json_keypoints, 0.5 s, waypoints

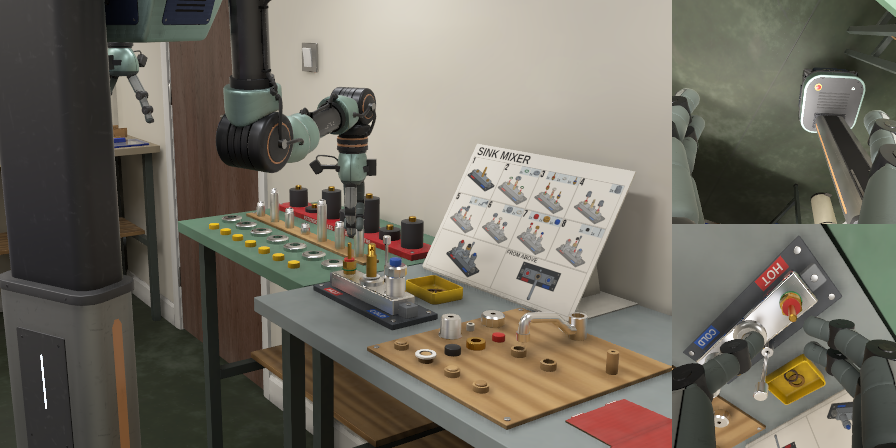R 414 -220 136, 0 0 -100, 91 41 0, 31, tips 0 -25 145, 12 23 146, -12 24 147. L 411 363 322, 0 0 -100, 0 -100 0, 126, tips 0 75 145, 12 -74 147, -12 -74 147. Base. Camera -973 -981 531, 84 48 -24, 50 -87 0
{"right": {"points": [413.4, -220.0, 255.6, 390.6, -230.6, 135.5, 437.4, -209.6, 135.7], "thumb": [0.0, -24.8, 145.4], "index": [11.5, 23.3, 146.1], "middle": [-11.5, 23.8, 146.6]}, "left": {"points": [411.3, 363.2, 441.7, 411.0, 290.1, 321.8, 411.0, 436.2, 321.6], "thumb": [0.0, 75.2, 145.4], "index": [11.5, -74.1, 146.5], "middle": [-11.5, -74.1, 146.5]}, "base": [0.0, 0.0, 0.000]}

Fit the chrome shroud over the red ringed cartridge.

{"right": {"points": [356.5, -341.1, 268.9, 337.1, -357.6, 148.8, 376.0, -324.0, 148.9], "thumb": [0.0, -24.3, 144.6], "index": [11.5, 23.3, 145.9], "middle": [-11.5, 23.9, 146.5]}, "left": {"points": [411.0, 361.9, 442.3, 410.8, 288.8, 322.3, 410.8, 434.9, 322.3]}, "base": [0.0, 0.2, 0.000]}
